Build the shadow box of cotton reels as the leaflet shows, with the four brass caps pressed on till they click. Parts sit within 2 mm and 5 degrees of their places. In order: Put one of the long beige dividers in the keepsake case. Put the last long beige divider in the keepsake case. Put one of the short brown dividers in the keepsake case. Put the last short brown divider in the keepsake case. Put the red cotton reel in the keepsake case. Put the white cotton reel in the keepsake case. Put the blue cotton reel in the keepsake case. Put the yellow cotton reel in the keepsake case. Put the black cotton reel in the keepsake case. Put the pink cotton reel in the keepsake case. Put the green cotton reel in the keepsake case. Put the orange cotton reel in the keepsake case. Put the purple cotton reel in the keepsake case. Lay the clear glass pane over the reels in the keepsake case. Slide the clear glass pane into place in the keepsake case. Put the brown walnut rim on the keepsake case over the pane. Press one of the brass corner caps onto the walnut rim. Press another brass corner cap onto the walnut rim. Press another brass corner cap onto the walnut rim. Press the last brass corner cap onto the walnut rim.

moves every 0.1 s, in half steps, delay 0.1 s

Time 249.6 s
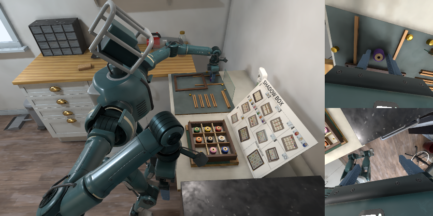C542 R498634323501600500483501401110e436614296 L582705552500600500502500400046e508638547

L500500500500500500460
L500500500500500500467
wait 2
L500498500
L500490500
L500474500
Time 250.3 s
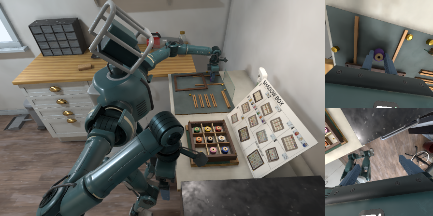C542 R498634323501600500483501401110e436614296 L582704552500600500502500400030e508638547

L499450496
L496430486
L488426463
L480432438
L476456416
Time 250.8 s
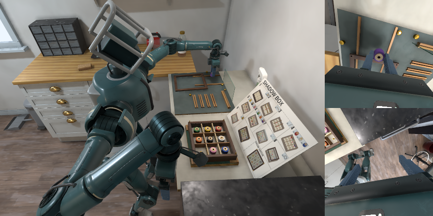C542 R498634323501600500483501401110e436614296 L581692549500600500502500400030e506634549

L472482402
L471494396
L471500396
L470502396e512496493
L470502396e520494489
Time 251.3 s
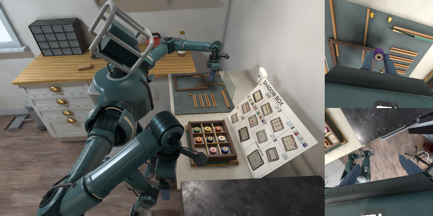C542 R498634323501600500483501401110e436614296 L574684521501600500502500400030e504633550

L470500394
L471500398
L469500398
L470500396
L471500396
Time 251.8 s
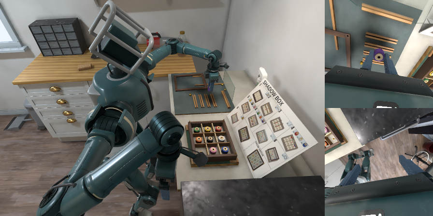C542 R498634323501600500483501401110e436614296 L565684493501600500502500400030e511633545

L471500396
L469502398e550494448
L469502398
L471498398
L471498396
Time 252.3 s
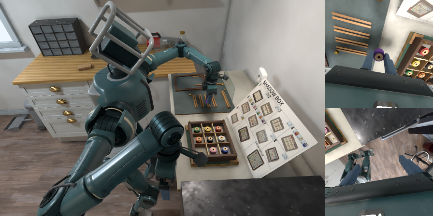C542 R498634323501600500483501401110e436614296 L557684464500600500502500400030e524633532

L471500398
L471500398
L471500396500500500500
L471500398
L469500398
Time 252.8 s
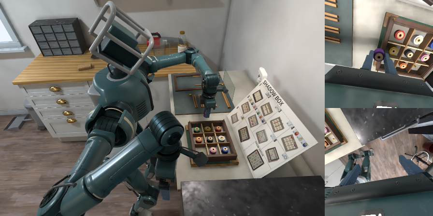C542 R498634323501600500483500401110e436614296 L549684435500600500502500400030e537633509

L471500398
L471500396
L471500396
L472504402
L474508409
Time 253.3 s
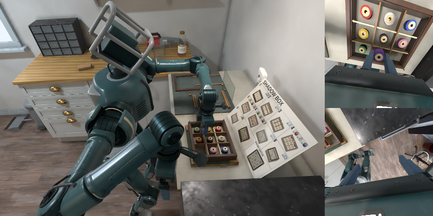C542 R498634323501600500483500401110e436614296 L542684409500600500502500400030e541633481

L479518429
L486528454
L494528477
L500522494
hold
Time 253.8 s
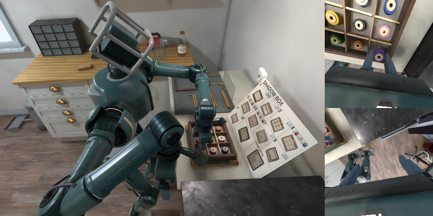C542 R498634323501600500483501401110e436614296 L536689390500600500502500400030e539636465

hold
L500500500
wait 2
L500508500
L500518500
L500524500500502500500
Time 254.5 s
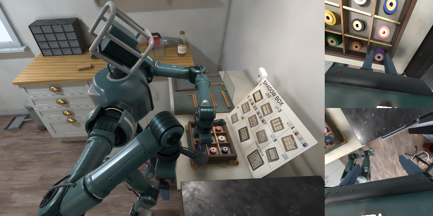C542 R498634323501600500483501401110e436614296 L536691390500600499502499400030e539637465

L499524502
L499522502
L500520500
L500518500
L500514500
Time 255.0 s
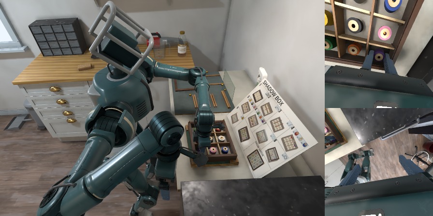C542 R498634323501600500483501401110e436614296 L536697390500600499501499400030e538640465

hold
hold
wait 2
R502500501 L500502500500500500510
L500502500500500500507
hold
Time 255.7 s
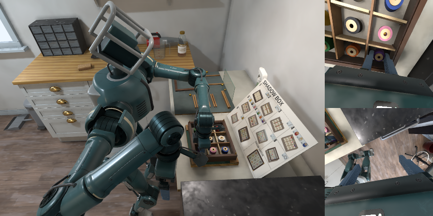C542 R498634323501600500483501401110e436614296 L536699390500600499501499400033e538641465

hold
L500494500
L500484500
L500466500
L500450500
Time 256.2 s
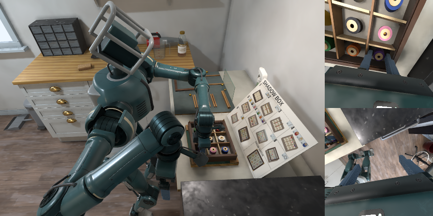C542 R498634323501600500483501401110e437614296 L536698390500600499501499400037e538640465

L498432499
L500414500
L500404500
L500400500
L502398509501504502500
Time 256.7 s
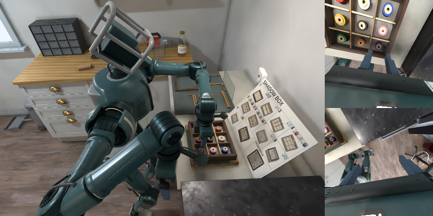C542 R498634323501600500483501401110e437614296 L536678390500600499501499400037e539629465

L506402523501510502500e494432513
L512420539500520500500e498440537
L517446557500530500500e501452556
L521472571500534500486e503468570
L523490573500534500500
